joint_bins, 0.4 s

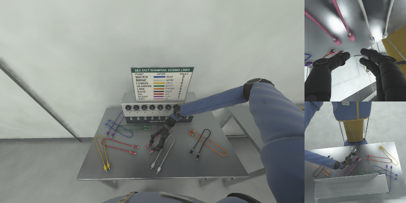R joints 82 35 -126 106 -28 31 -43, 487 -14 933, -53 60 -60, -84 -48 26, 28, tips 0 -26 176, 15 24 178, -15 24 178. Torso joints 927. Base. Camera 142 -8 1748, 73 -1 -68, -1 -100 0

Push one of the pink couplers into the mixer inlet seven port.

127 127 128 126 128 130 126 47 128 128 128 128 128 128 128 128 128 128 128 128 128
